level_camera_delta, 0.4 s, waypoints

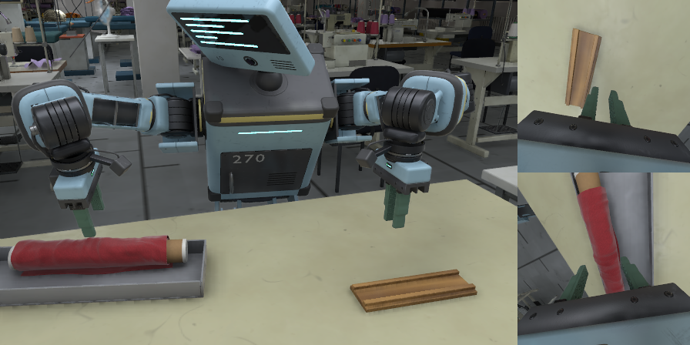R -312 383 726, 0 96 28, 6 28 -96, 60. L 253 385 726, 0 100 0, -25 0 97, 20. Base. Camera 509, 0 37 93, 100 0 0

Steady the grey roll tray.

done
